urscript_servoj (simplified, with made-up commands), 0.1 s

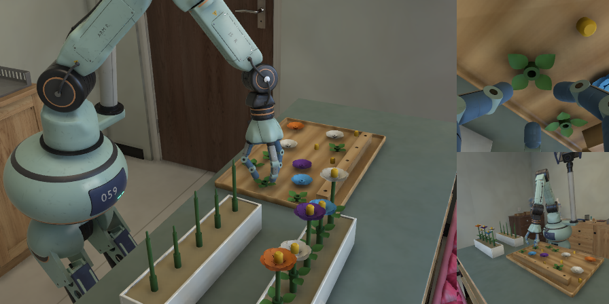R joints -25 31 108 -28 33 32, 456 169 52, 16 -14 -98, 95 29 11, 46, tips 0 -31 147, 27 16 146, -27 15 147. Torso joints 274. Base. Camera 911 -841 699, -43 77 -46, 88 48 -3
servoj([-0.4381, 0.5352, 1.8775, -0.4881, 0.5688, 0.5509])
rq_move(173)
set_thumb([0.000, -0.031, 0.147])
set_index([0.027, 0.016, 0.146])
set_middle([-0.027, 0.015, 0.147])
set_torso([0.274])
set_base([0.000, 0.000, 0.0000])

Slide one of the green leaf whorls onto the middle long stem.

servoj([-0.4393, 0.5405, 1.8802, -0.4828, 0.5639, 0.5490])
set_index([0.027, 0.015, 0.147])
set_base([0.000, 0.000, -0.0002])
